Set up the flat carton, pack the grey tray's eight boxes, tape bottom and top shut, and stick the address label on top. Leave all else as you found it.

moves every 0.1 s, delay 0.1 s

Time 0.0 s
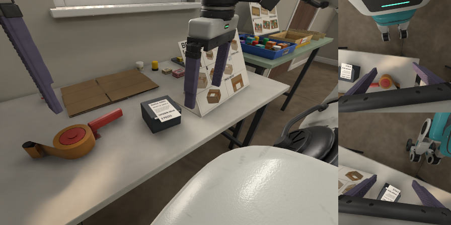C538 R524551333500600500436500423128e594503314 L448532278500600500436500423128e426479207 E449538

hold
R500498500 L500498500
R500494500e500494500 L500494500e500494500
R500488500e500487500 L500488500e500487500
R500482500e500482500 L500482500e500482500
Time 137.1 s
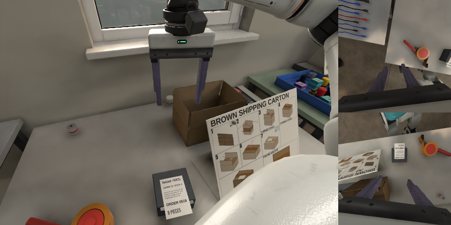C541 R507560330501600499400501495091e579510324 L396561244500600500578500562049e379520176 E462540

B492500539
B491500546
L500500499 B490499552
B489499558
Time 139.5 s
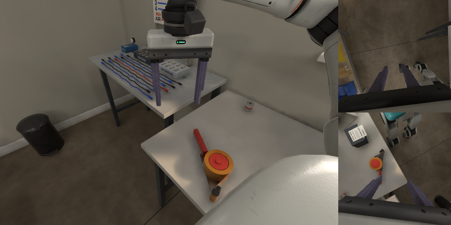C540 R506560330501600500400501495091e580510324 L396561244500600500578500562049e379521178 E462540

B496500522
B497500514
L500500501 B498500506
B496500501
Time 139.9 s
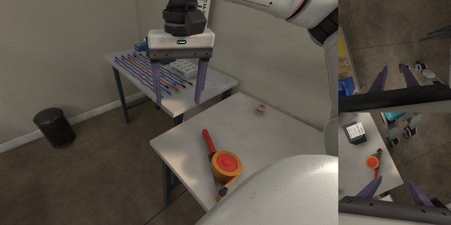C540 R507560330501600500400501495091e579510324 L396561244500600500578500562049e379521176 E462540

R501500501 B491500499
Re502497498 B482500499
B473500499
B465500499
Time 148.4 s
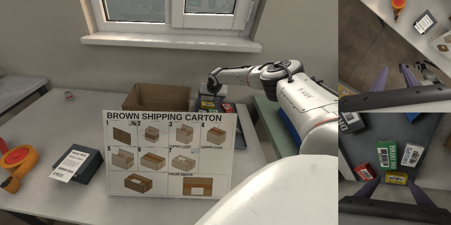C540 R559637428510588547402500521099e570546331 L396560244500600500578500562049e379520176 E462540

hold
hold
hold
R500500500500500500467
hold
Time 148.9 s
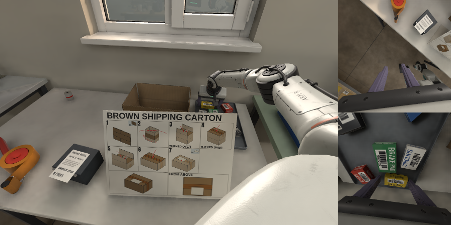C540 R559638428510588547402500521099e570547331 L396560244500600500578500562049e379520176 E462540

hold
hold
hold
hold
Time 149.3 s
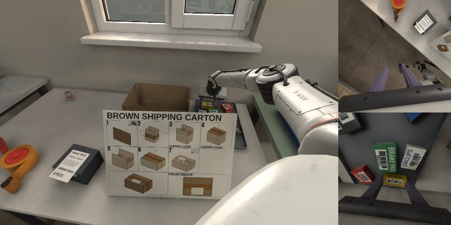C540 R559638428510588547402500521074e569547331 L396560244500600500578500562049e379520176 E462540

R500497500
R500492500
R500488500
R500487500
R500490500
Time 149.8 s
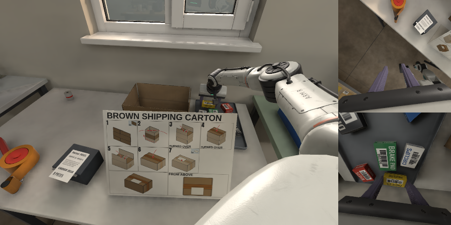C540 R559634428510588547402500521074e572544331 L396560244500600500578500562049e379520176 E462540

hold
hold
hold
R499494499
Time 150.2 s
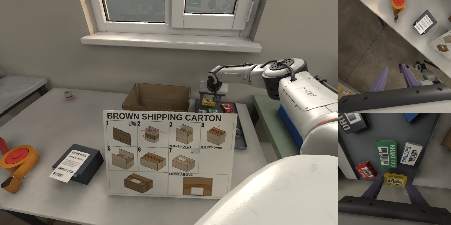C540 R559633428510588547402500521074e572544331 L396560244500600500578500562049e379520176 E462540

R496486498500499500500
R491475496500496500500
R485464494500491500500
R478454491500483500500e523476492 Le500500501
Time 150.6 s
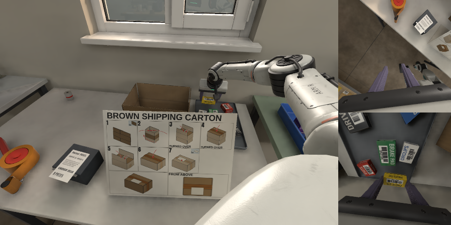C540 R556625427508588548401500517074e578538329 L396560244500600500578500562049e379520176 E462540

R471447488500477500500
R465445485500474500500
R460446483499472500500
R456449482499472500500
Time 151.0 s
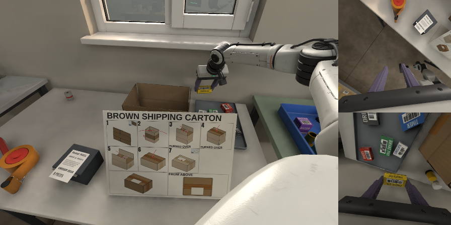C540 R540599421489587547403500477074e586530325 L396561244500600500578500562049e379521176 E462540

R453453480500472500500
R447464476500471500500e493487502
R442476473499471500500
R438489471499472500500
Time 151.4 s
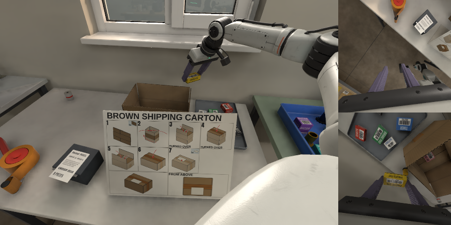C540 R521584412472587540418501442074e584525326 L396560244500600500578500562049e379521177 E462540

R437499470500472501500
R437503470500472501500
R437504470500472500500e467499511
R439505470500473500500e464499510
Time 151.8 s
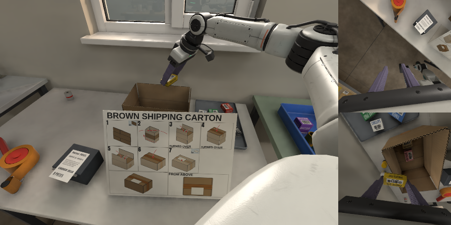C540 R489583397457588522455500411074e572525330 L396560244500600500578500562049e379521176 E462540

R444505472500475501500e465502508
R458504478500481501500
R473503486500488501500
R487501493
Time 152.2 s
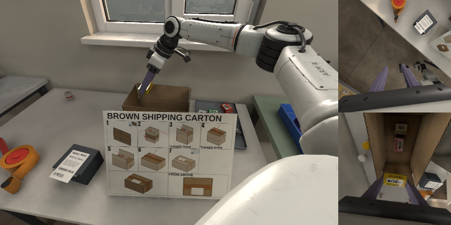C540 R471585388453588509481500402074e559527333 L396561244500600500578500562049e379521176 E462540

R497500498500499500500
hold
hold
R500511501
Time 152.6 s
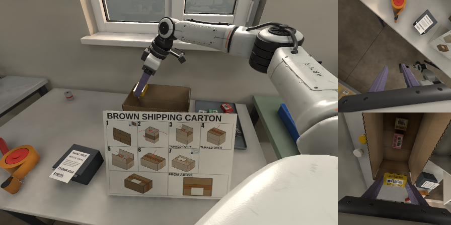C540 R469585387452587507484500401074e559527333 L396561244500600500578500562049e379521176 E462540

R500524501
R500541500
R500553500e498519501
R500560500
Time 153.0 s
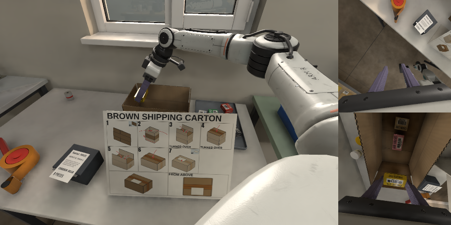C540 R469599387452588507484499401074e558534334 L396561244500600500578500562049e379521176 E462540

R500560501
R500558501
R500553500
R501543500
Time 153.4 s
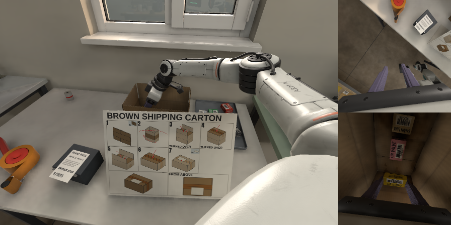C540 R469625387452588507484499401074e554546333 L396561244500600500578500562049e379521176 E462540

R500531500501500500500e493514497
R500518500e494506499
R500510500500500500513
hold
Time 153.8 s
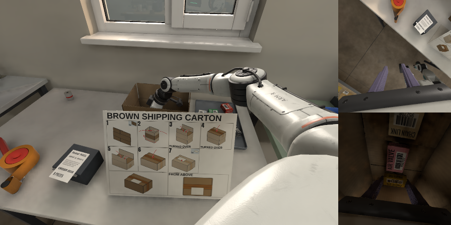C540 R469637387452587508484500401074e551551332 L396561244500600500578500562049e379521176 E462540

hold
hold
hold
hold
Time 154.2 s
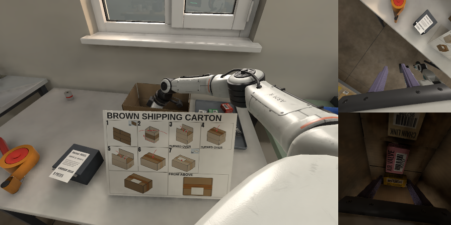C540 R469637387452587507484500401087e551551332 L396560244500600500578500562049e379521176 E462540

hold
R500495500
R500488500
R500479500
R500469499
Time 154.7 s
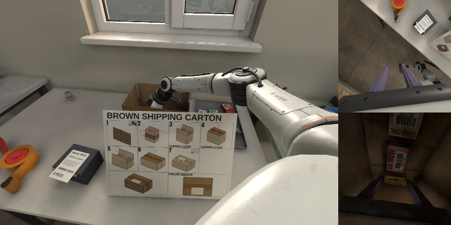C540 R469634387452587508484500401087e553548333 L396561244500600500578500562049e379521176 E462540

R500457500
R500449500e510473502
R500442500500500499500e509468501
R501438500500501498500e506471500
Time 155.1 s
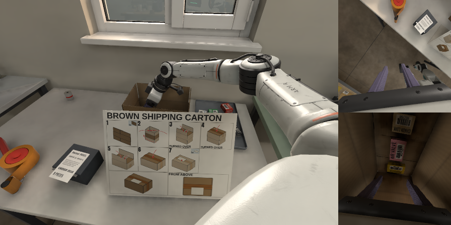C540 R469610387452587508484500401087e557537334 L396561244500600500578500562049e379521176 E462540

R507439501499501498500e507473498
R516444504499501498497e508476498
R531455508499502498500e516482497
R546467512499502497500e523487495
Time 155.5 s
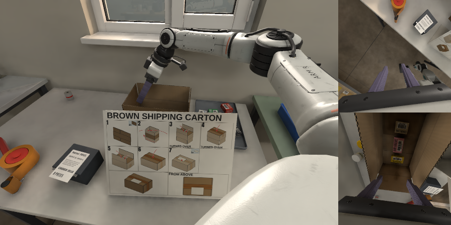C540 R477586389455589509481500402087e563526333 L396561244500600500578500562049e379521176 E462540

R556478514499501497500e527494494
R561486516499501498500e528496493
R563493517499502498500
R563498516499502497500
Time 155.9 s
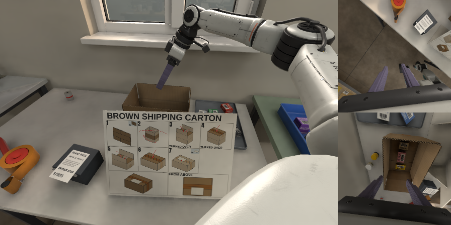C540 R500579395458590509479500402084e575525329 L396561244500600500578500562049e379521176 E462540

R562506516500502497500
R560515515500502497497
R554528514499502497500
R547540513499502497500
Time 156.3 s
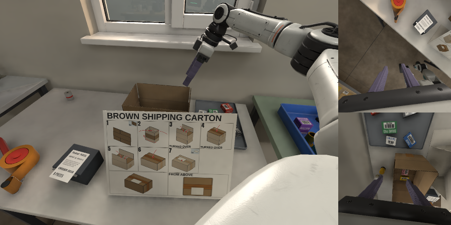C540 R529585402462592509476500403084e583529327 L396561244500600500578500562049e379521176 E462540

R538550510e505514499
R531556508500502498500e501515501
R522558506500502497500
R514555504500502497500
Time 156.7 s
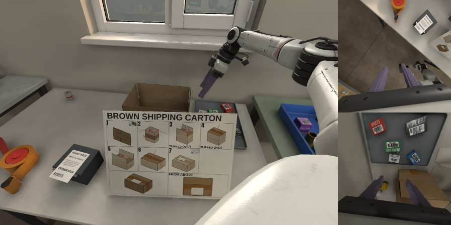C540 R542606406465593509474499403081e582536327 L396561244500600500578500562049e379521176 E462540

R508542502
R503527501
R501513501
hold
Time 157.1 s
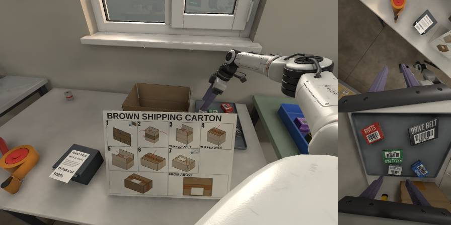C540 R545623406467594509473500404081e580542328 L396561244500600500578500562049e379521176 E462540

hold
hold
R500506500
R500514500
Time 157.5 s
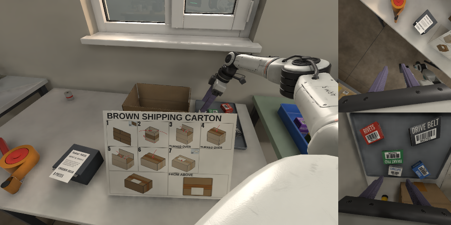C540 R545625406467594509473500404081e580542328 L396561244500600500578500562049e379521176 E462540

R499523501
R500528501
R499526500
R500521500
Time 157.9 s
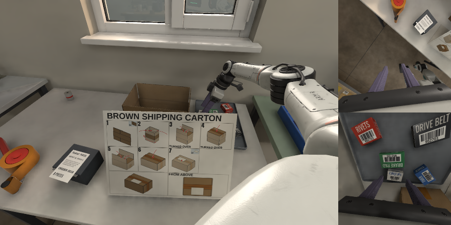C540 R545634406467594509473500404081e575548329 L396561244500600500578500562049e379521176 E462540

R500514500
R500509501500500499468
hold
R500501500
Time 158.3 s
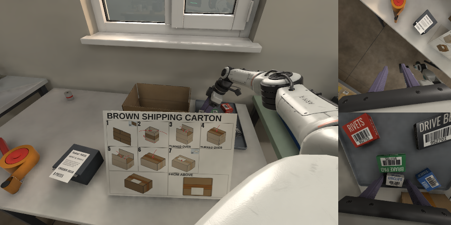C540 R545639407467594509473500404071e572552329 L396561244500600500578500562049e379521176 E462540

hold
hold
R500500500
R500499500
R500495500500500500491
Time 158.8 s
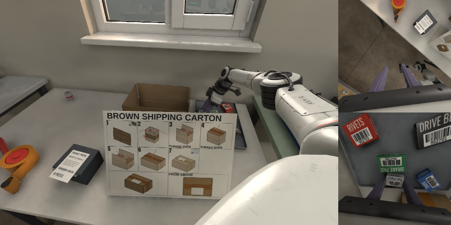C540 R545639407467594509473500404057e572551329 L396561244500600500578500562049e379521176 E462540

R499488500
R498476499e513481499
R497465499
R496453498500499501500
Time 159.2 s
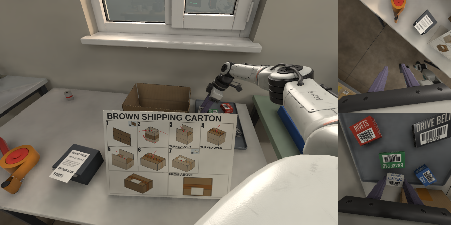C540 R544629407468594510473500404057e577544329 L396561244500600500578500562049e379521176 E462540

R494446498500498501500
R492441498499498500500
R490439497499498500500e503475498
R487438496500498500500e501476500
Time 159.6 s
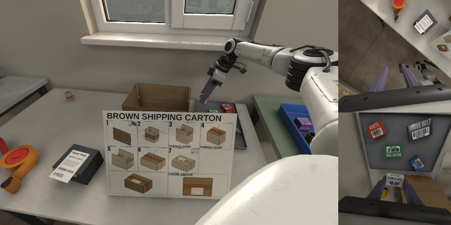C540 R541604406467594509475500403057e582534327 L396561244500600500578500562049e379521176 E462540

R482442495500498500500e497478499
R470455492499498500500
R459470489499498500500
R448486487500498500500
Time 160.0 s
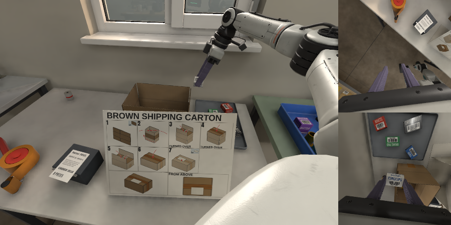C540 R529583402467594507478500402057e579526328 L396560244500600500578500562049e379521176 E462540

R441497485500498500500
R438502484500498500500e476495507
R438503484500498501500e473494507
R439503484500498501500
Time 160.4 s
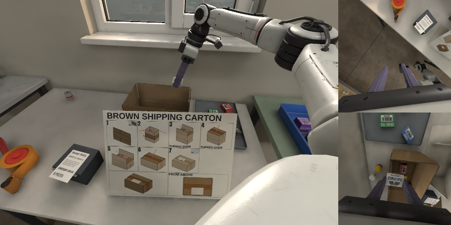C540 R499583395467594506481500402057e569524331 L396561244500600500578500562049e379521176 E462540

R440504484500498501500
R441504484
R446504486500499500500
R460503490500499500500e469498501
